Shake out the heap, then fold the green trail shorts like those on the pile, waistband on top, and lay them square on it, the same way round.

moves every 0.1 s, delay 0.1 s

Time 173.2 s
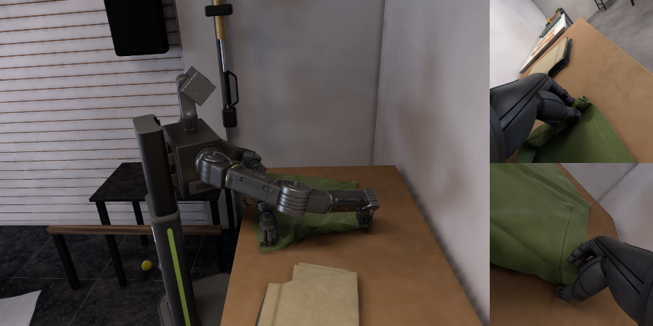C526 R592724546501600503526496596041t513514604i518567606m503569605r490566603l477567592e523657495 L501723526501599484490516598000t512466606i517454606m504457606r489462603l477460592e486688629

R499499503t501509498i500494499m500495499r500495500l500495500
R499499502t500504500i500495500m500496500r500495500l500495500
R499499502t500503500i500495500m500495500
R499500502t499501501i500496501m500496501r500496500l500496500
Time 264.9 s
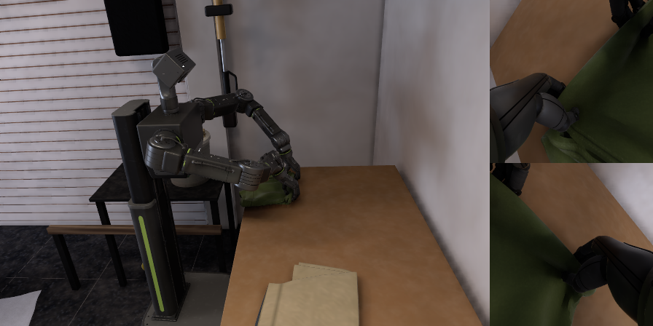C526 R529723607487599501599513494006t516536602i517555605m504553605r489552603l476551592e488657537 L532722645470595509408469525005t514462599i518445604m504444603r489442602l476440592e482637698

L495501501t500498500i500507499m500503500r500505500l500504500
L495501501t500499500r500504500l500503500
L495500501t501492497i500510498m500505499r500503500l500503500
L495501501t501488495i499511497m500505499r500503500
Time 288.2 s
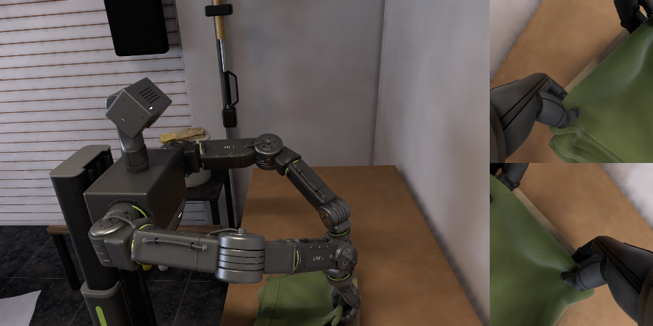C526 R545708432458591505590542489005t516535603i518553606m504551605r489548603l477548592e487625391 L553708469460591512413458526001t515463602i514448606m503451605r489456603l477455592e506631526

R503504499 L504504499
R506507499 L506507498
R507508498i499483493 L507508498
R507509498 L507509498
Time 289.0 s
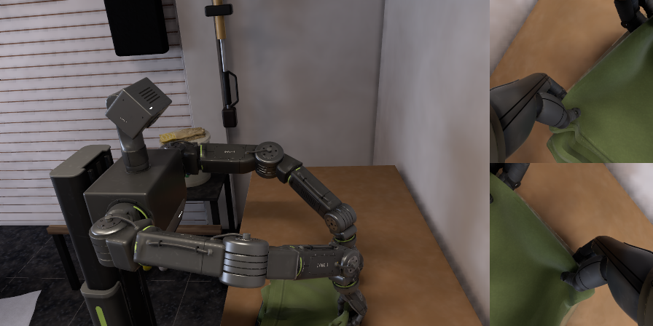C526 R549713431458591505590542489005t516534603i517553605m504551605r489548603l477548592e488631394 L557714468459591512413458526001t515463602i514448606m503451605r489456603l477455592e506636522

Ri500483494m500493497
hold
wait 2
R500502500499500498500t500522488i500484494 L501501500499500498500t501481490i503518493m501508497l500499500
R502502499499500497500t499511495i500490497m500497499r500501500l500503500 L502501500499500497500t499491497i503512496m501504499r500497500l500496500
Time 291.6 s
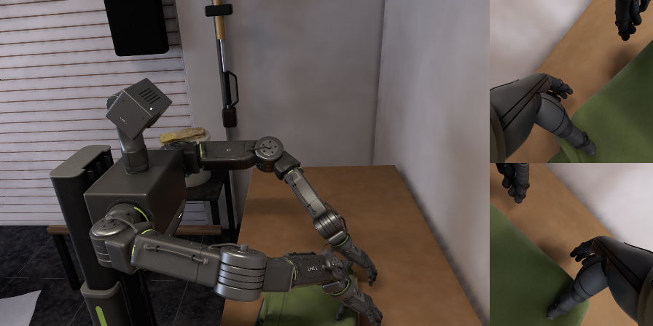C526 R558715429495600501599505487081t513488603i518583606m503583605r489584602l477582589e486633389 L567715466495600502404495528081t513513602i518417605m503417605r489417602l477417588e506633526

Rt500505501 Lt499497501
Rt500505501 Lt499496501
Rt501506501 Lt500495501
Rt501506501 L499500501t500494501
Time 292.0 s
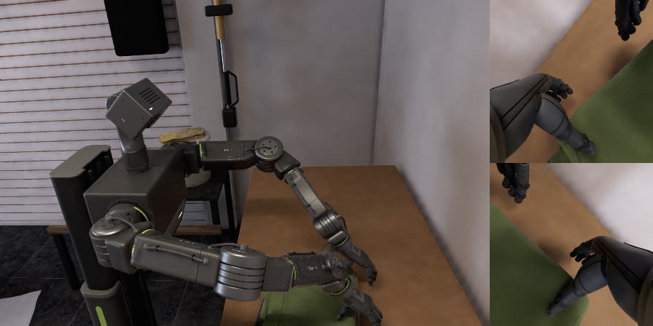C526 R558715429495600501599505487079t512491603i518583606m503583605r489584602l477584588e486633389 L566715466495600502404495528081t512511603i518417605m503417605r489417602l477417588e506633526

Rt501506500 Lt500495501
R499493500t502505499 L499493501t500495501
R499481500t501504498 L499481501
R499469500 L499468500t500496501
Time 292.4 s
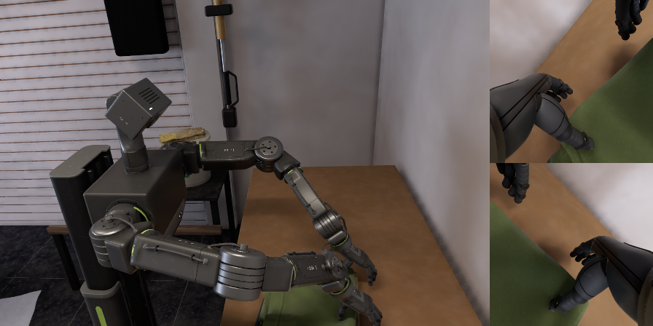C526 R558715429495600501599505487075t513496603i518583606m503583605r489584602l477584588e486633389 L566715467495600502404495528077t513506604i518417605m503417605r489417602l477417588e506633526

R499461500t499500501 L498461500t500499501
R496457500500500501500e495475494 L495457503500501501500t500501500e499474509
R491455501501500503500t499499502e494473493 L491456506501502503500
R484454501501499505500t500498501e491472490 L484455512501502504500
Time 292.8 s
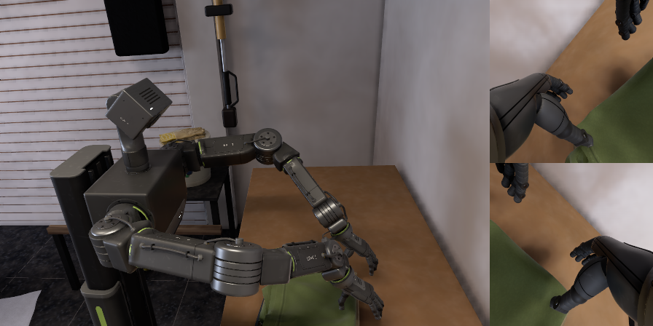C526 R558703429495600501599505487073t513497604i518583606m503583605r489584602l477584588e485626386 L566703467495600502404495528074t513504605i518417605m503417605r489417602l477417588e506626529

R476454501501499506500e488473487 L477454518502502505500
R469455502501499506500t500499500e485472485 L471455522502503506500
R465456502501500506500e483472485 L467456524502503506500
R464458501501500506500 L466458524502503506500
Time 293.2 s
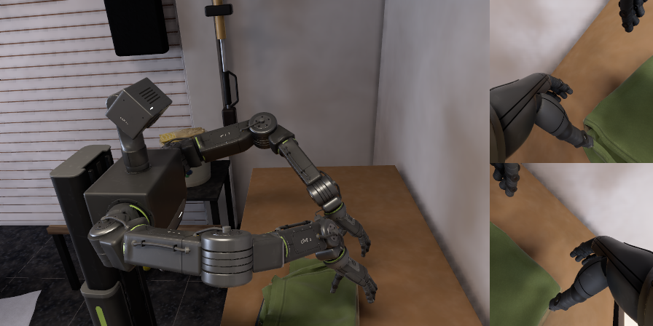C526 R551688429489599502599511488075t513495605i518583606m504583605r489584602l477584588e481616381 L560688471490599503405490531075t513505604i518417605m503417605r489417602l477417588e503615537

R463460501501500507500 L465460524503503507500
R462462501501500507500 L463462524503502507500
R461463501501500507500 L461463524503502507500
R459465501501500507500 L460465524503502507500
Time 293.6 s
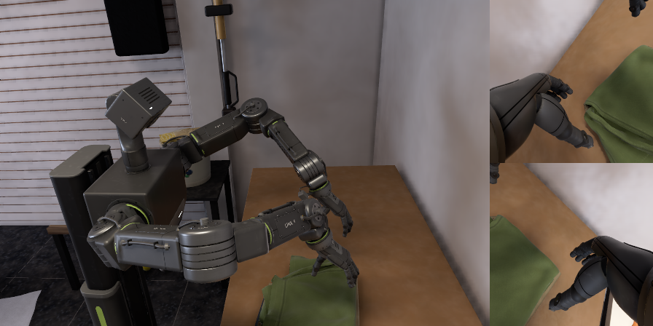C526 R539674429483598502598517488075t513495604i518583606m504583605r489584602l477584588e474607375 L548674479484599506407483533075t513505604i518417605m503417605r489417602l477417588e497606549

R458467501501500507500e479482488 L459467525503502507500e481483527
R457470501501500507500e479482490 L459470524503502507500e480485526
R458473501501500507500e478478493 L459473524503502506500e480487525
R458475501501500507500e477477494 L460476523503502506500e480491524
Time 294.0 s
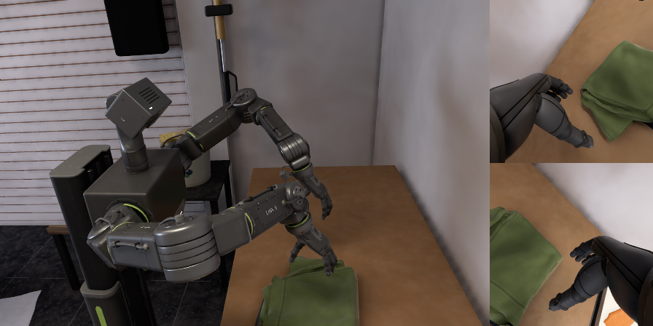C526 R525663429476597503596524488075t513495604i518583606m504583605r489584602l477584588e467601370 L533663487477597509409476535075t513505604i518417605m503417605r489417602l477417588e490600559

R460478501501500506500e476475497 L461478522503502506500
R461481501501500506500e477477498 L462481521502502506500
R463484501501500505500e479483496 L464484520502502505500
R471488501500500504500 L471488516502501504500e485495515
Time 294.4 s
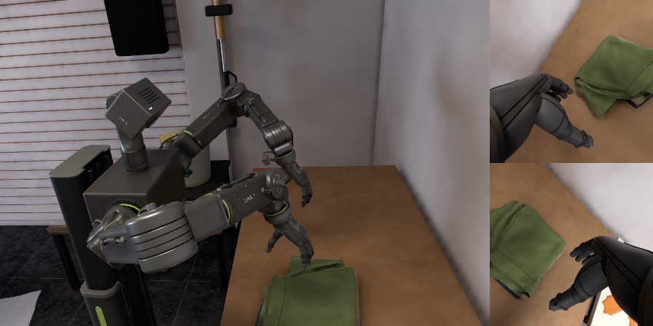C526 R511655428470595504595530488075t513495604i518583606m504583605r489584602l477584588e458593368 L520655494472595512412470536075t513505604i518417605m503417605r489417602l477417588e482597567

R482494500 Le491495507
hold
hold
L499500500
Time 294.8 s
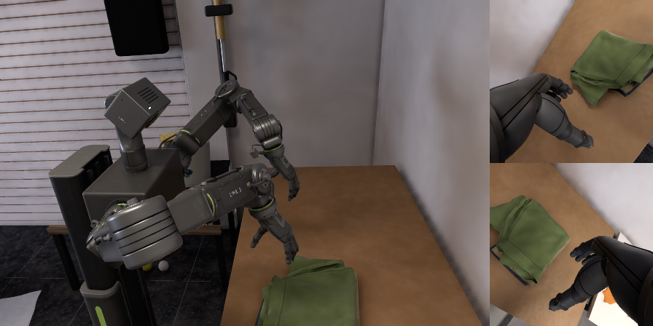C526 R503652428467594504594533488075t513495604i518583606m504583605r489584602l477584588e454590366 L512652497469594513413466537075t513505604i518417605m503417605r489417602l477417588e478596571

hold
B496500500
B484500500
B468500500
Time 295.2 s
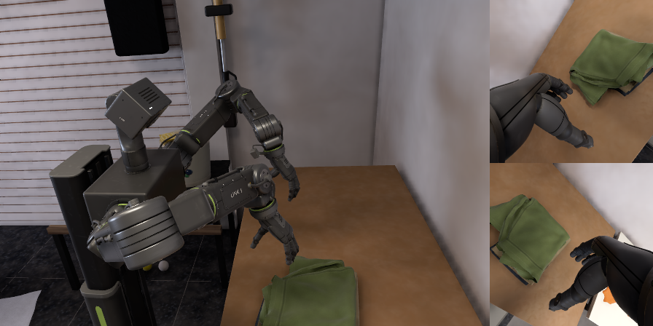C526 R503652428466594504593534488075t513495604i518583606m504583605r489584602l477584588e453590366 L512652497468594513413466536075t513505604i518417605m503417605r489417602l477417588e478596571

R494497501 B454500500
B447500499
B449500499
B458500500
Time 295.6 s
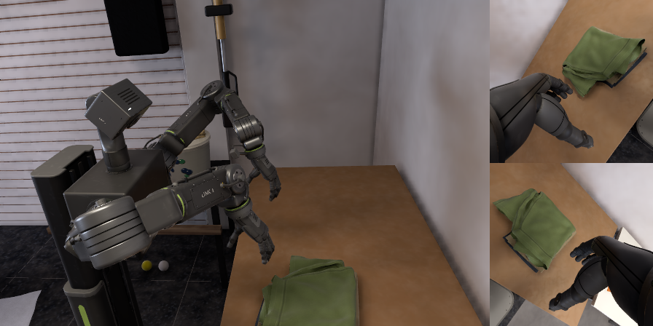C526 R486652430467594504593534488075t513495604i518583606m504583605r489584602l477584588e436590368 L494652500469594513413466537075t513505604i518417605m503417605r489417602l477417588e461596574

B472500500
hold
hold
hold
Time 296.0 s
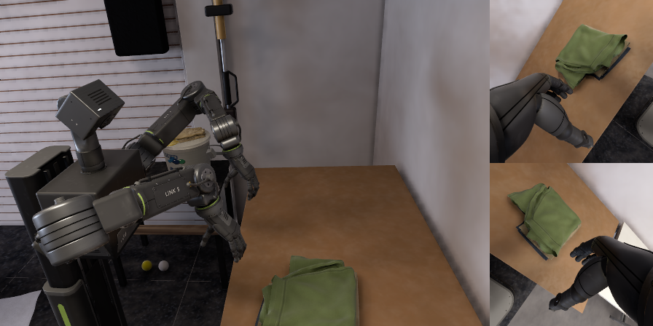C526 R473652432467594504594533488075t513495604i518583606m504583605r489584602l477584588e424590370 L482652501469594513413466537075t513505604i518417605m503417605r489417602l477417588e449596575

hold
hold
hold
hold
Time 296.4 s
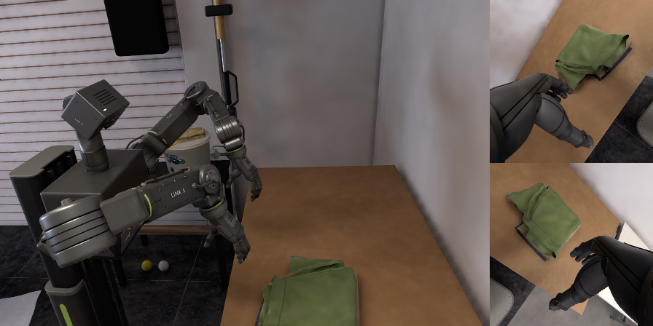C526 R475652432466594504593534488075t513495604i518583606m504583605r489584602l477584588e424590370 L483652501468594514414466537075t513505604i518417605m503417605r489417602l477417588e449596575

hold
hold
Li499499500m500502500
Lt500502500i498497500m500518496r500510500l500503501
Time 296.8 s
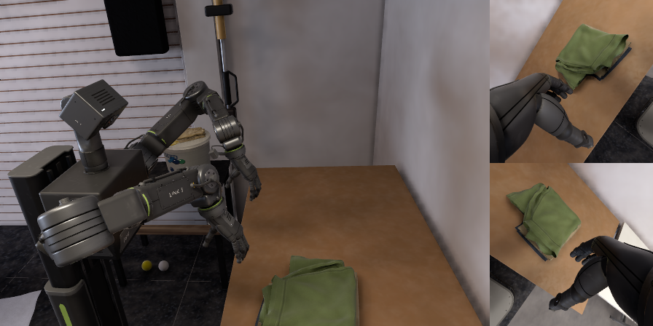C526 R474652432466594504593534488075t513495604i518583606m504583605r489584602l477584588e424590370 L483652501468594513414466537075t513505604i518417605m503417605r489417602l477417588e449596575

Lt500504499i496496499m500535484r501530492l501518504
Lt500505499i496496499m502540465r502547469l505544493
Lt500504499m502527464r502536456l506547470
Lm502511475r502516465l504529461
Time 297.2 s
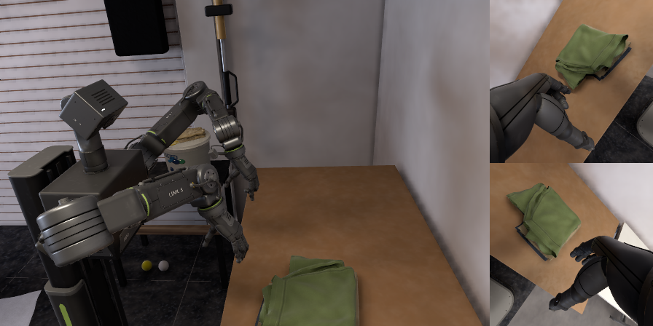C526 R474652432466594504593534488075t513495604i518583606m504583605r489584602l477584588e424590370 L483652501469594513413466537062t512508604i514414605m504453588r490450592l478439591e449596575

Lr501502483l501506471
hold
Lr500500498
Ll500500498
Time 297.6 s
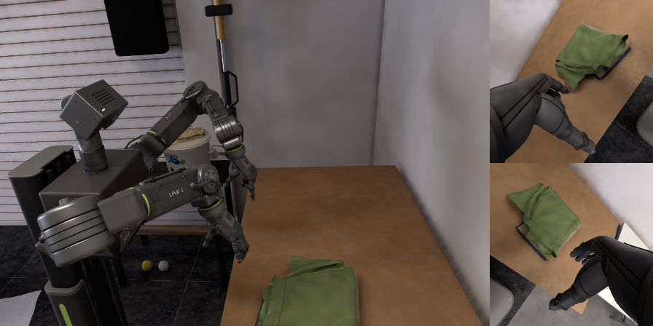C526 R474652432466594504593534488075t513495604i518583606m504583605r489584602l477584588e424590370 L483652501468594513413466537060t512510603i513413604m506464563r492466556l482467552e449596575

hold
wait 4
L498502498500504497500t500496501i499501500
L497505496501508495500t500492502i499503501
L497508494501512493500t500483503i500513503m500500498r500500498l500500499
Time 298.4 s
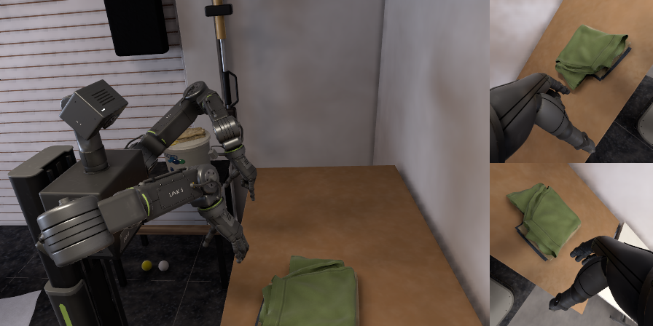C526 R474652432466594504593534488075t513495604i518583606m504583605r489584602l477584588e424590370 L483653501470594514414467538057t512508604i513414605m506464563r492466555l482467550e449596575

L497510493502513492500t500494500i500504500m500500499r499500500l501500500
L497511492501514491500r500500501
L496512491502515491500t500501499i500498499m500500501r500500501
L496514490501516490500t500499500i500502500
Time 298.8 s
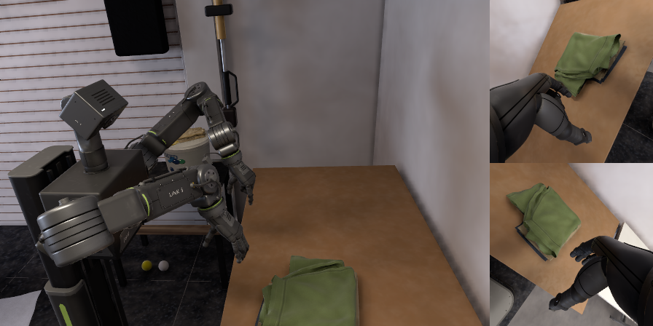C526 R474652432466594504593534488075t513495604i518583606m504583605r489584602l477584588e424590370 L483656499482596520418474551045t513500605i513421606m506464562r492466555l483467550e450596574

L496516489502517490500t500494501i500505501
L496517487501517489500t500498500i500500499
L497518486502518489500t500497499i500504499e509502490
L496520486502518488500t500499499i500501499e510503489
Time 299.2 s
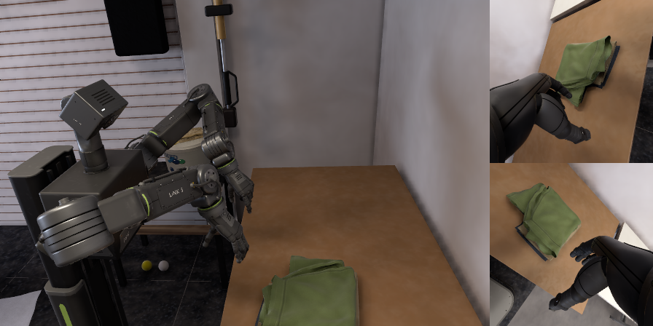C526 R474652432466594504593534488075t513495604i518583606m504583605r489584602l477584588e424590370 L483662495498597525427481566040t513496605i513423606m506464562r492466556l483467550e453598572

L496521485502519488500t500497500i500505500e511504488
L496523484501519488500t500495500i500506500
L496524483501520488500
L497525483501520488500i500505500
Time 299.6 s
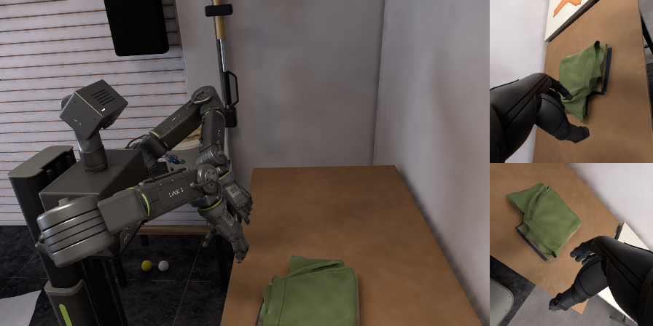C526 R474652432466594504593534488075t513495604i518583606m504583605r489584602l477584588e424590370 L483669489517595527441488580033t513492604i513430605m506464562r492466556l483467550e457599568

L496525483501520488500t500496500i500505500
L497526482500519487500t500496500i500505500
L497527481499519487500t500496500i500504500
L497529480499519487500t500499500i500502500
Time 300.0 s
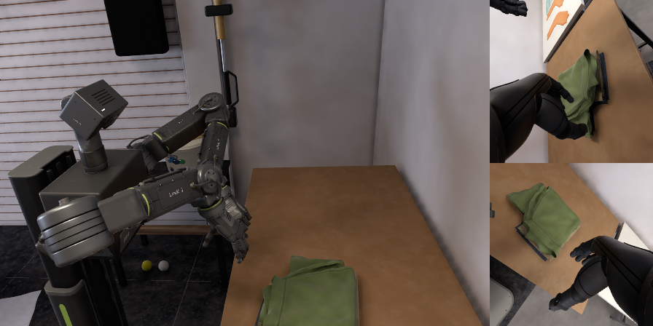C526 R474652432466594504593534488075t513495604i518583606m504583605r489584602l477584588e424590370 L483678483537590522460494592025t513487604i513436605m506464562r492466556l483467550e462604564

L497529480499519488500t501492499i501509499m500500499r500500499l500500499e515527485
L498530479498518488500t500499500i500501500m499500500r500499500l499500500e514528484
L499530479498517488500t500496500i500503500r500499500e513530484
L500529479498516489500t500489498i501510498m500500498r500500498l500499499
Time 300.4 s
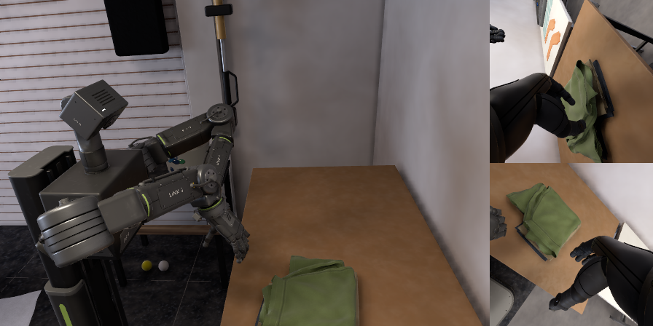C526 R474652432466594504593534488075t513495604i518583606m504583605r489584602l477584588e424590370 L483688475553584512481498598019t513483604i513440605m505464562r492466555l482467550e468613559

L500529480499516489500t499500500i500501500m501500500r500501500l501500500
L500528481499515490500t499501501i499497501m500500501
L500527481499514490500t500504501
L500525482499513491500
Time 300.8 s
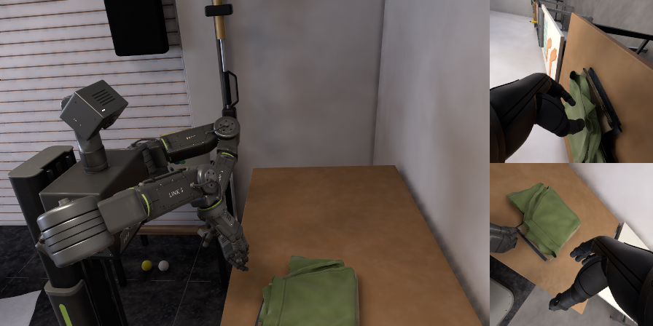C526 R474652432466594504593534488075t513495604i518583606m504583605r489584602l477584588e424590370 L484698468564576500499500600016t512481604i513441605m505464562r492467555l482467550e472624554

L500523484499512492500
L500516490
hold
L499502499500501499500
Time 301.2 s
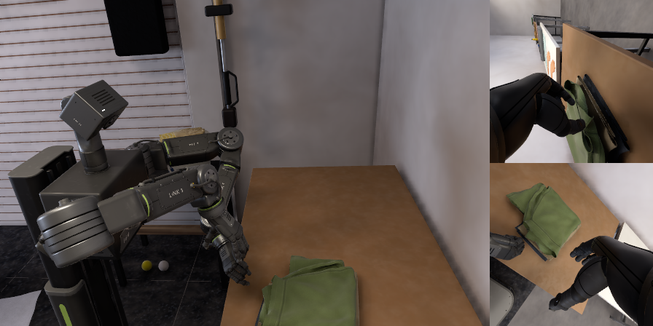C526 R474652432466594504593534488075t513495604i518583606m504583605r489584602l477584588e424590370 L485705462570571492512500599017t513481604i513440606m505464563r492467555l482467550e474632550

hold
hold
L501501501500500499500t500502500i500498499
L502503501499500498500
L503505501499500497500t500506500i500494500
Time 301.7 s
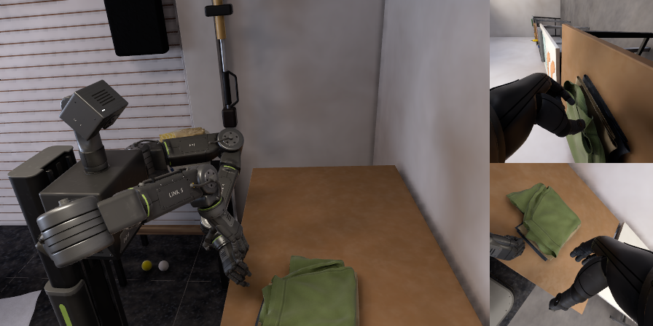C526 R474652432466594504593534488075t513495604i518583606m504583605r489584602l477584588e424590370 L485705462571570492512500599018t513482604i513439605m505464563r492467555l482467550e474633550

L503506501499500496500t500503500i500497500
L504507501499500495500t500507500i500493500e500508499
L504508501499500495500t500502500i500498500
L504508500499500495500t500507500i500493500
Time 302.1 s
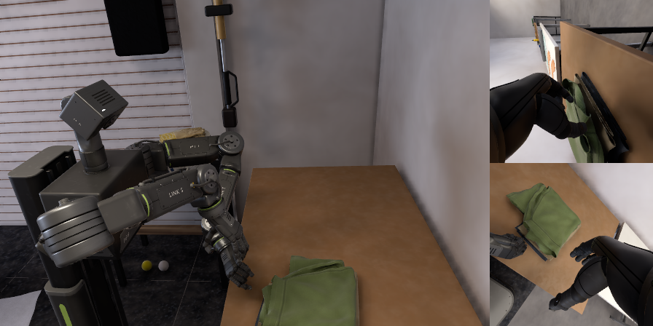C526 R474652432466594504593534488075t513495604i518583606m504583605r489584602l477584588e424590370 L487708463574567491512500599027t513488604i513433605m505464563r492467555l482467550e473636550

L504508500499500495500t500502500i500498500e498515502
L504508500499500495500t500507500i500494500e498515503
L505508501499500495500t500502500i500499500e497516503
L504508501499500495500t500507500i500494500e498512501
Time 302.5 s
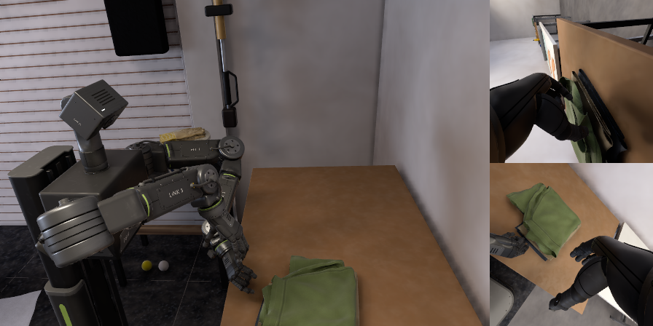C526 R474652432466594504593534488075t513495604i518583606m504583605r489584602l477584588e424590370 L488710463578562490512500599034t512493604i513428605m505464563r492467555l482467550e473640550

L504507501499500496500t500502500i500498500e498510501
L503506501499500496500t500507500i500493500
L502506501500500497500t500510500i500490500
hold
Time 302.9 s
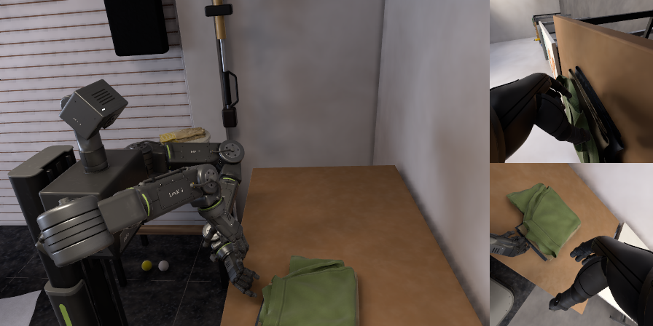C526 R474652432466594504593534488075t513495604i518583606m504583605r489584602l477584588e424590370 L490713463581558490512500599044t512499605i513422605m505464563r492467555l482467550e472644551

L500501500500500499500
L500500500
hold
hold
L502500500
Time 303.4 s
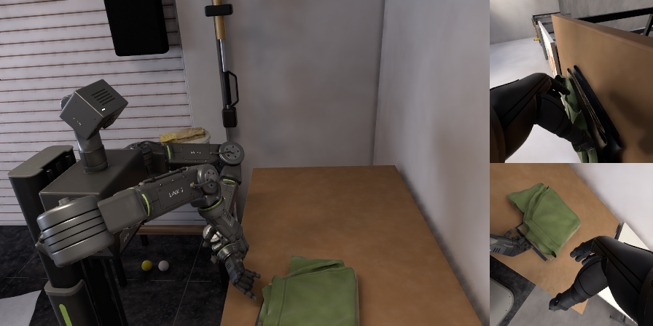C526 R474652432466594504593534488075t513495604i518583606m504583605r489584602l477584588e424590370 L491714463581557490512500599054t512506604i513415605m505464563r492467555l482467550e472645551

L504500499
L507501498
L509501498
L511502498
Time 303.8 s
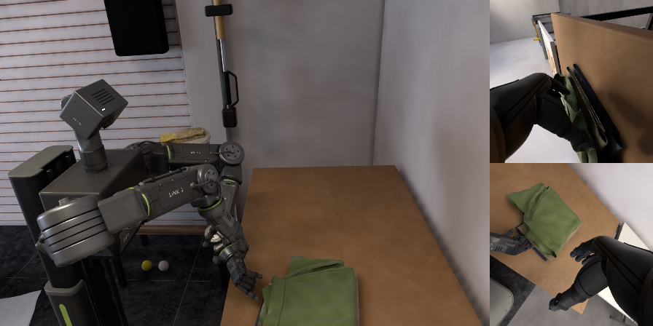C526 R474652432466594504593534488075t513495604i518583606m504583605r489584602l477584588e424590370 L492714462581557490512500599054t512506604i513415605m505464563r492467555l482467550e472645551

L511502498
L510502499
L510502499
L509502500
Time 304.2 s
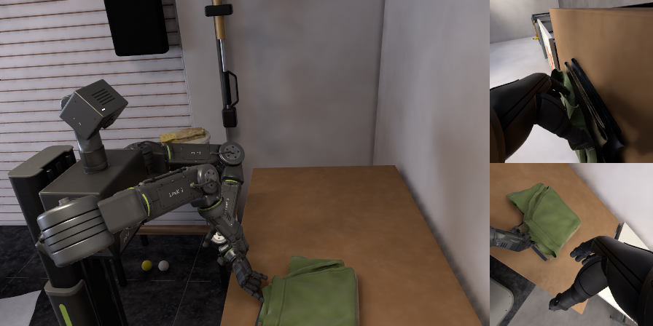C526 R474652432466594504593534488075t513495604i518583606m504583605r489584602l477584588e424590370 L496715462581557490512500599054t512506604i513415605m505464563r492467555l482467550e472645550

L508501500
L505501500
L502500500
hold
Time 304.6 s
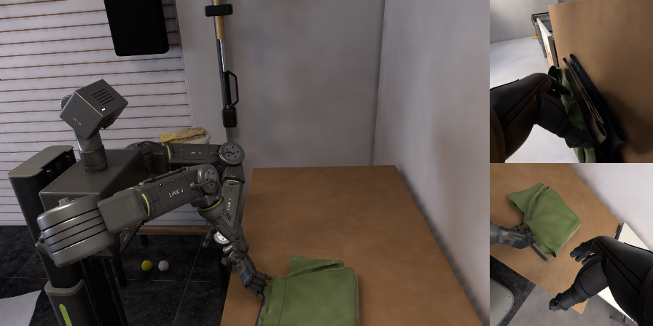C526 R474652432466594504593534488075t513495604i518583606m504583605r489584602l477584588e424590370 L499716462581557490512500599054t512506604i513415605m505464563r492467555l482467550e472646550

hold
L499499501t500497501i500502501
L500499503t500489502i500511502m500500498r500499499l500500499
L500499504t500496500i500504500m501500500r500499500l500499500
L500500505t500495501i500505501m500500499
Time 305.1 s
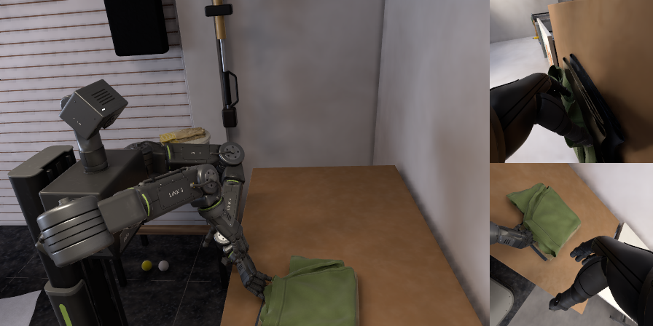C526 R474652432466594504593534488075t513495604i518583606m504583605r489584602l477584588e424590370 L499716462581557490512500599045t512500606i513421607m505464562r492466555l482467550e472646550

L499500505t500505499i500496499m500500501r500500501l500500501
L499500505t500500499i500501499e500498502
L499499506t500499499i500501499e500497502
L500499506t500497499i500504499
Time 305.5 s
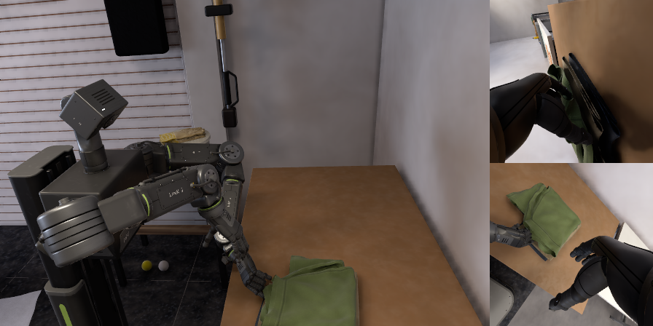C526 R474652432466594504593534488075t513495604i518583606m504583605r489584602l477584588e424590370 L499716464581557490512500599045t512501605i513421606m505464562r492466555l482467550e472645552

L500499506t500493500i500504500
L500499506t500495500i500505500
L499499506i500506500
L499499505t500496500i500505500
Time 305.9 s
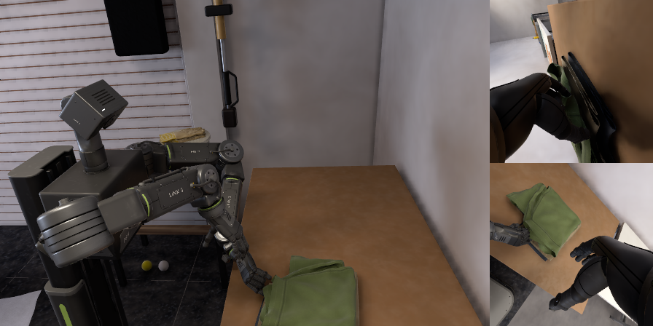C526 R474652432466594504593534488075t513495604i518583606m504583605r489584602l477584588e424590370 L499716466581557490512500599037t512495605i513427605m505464562r492466555l482467550e471645553

L499500505t500493500i500505500
L500500505t500491500i500505500
L500500505t500498500i500505500
L500499504t500498500i500504500e497504506
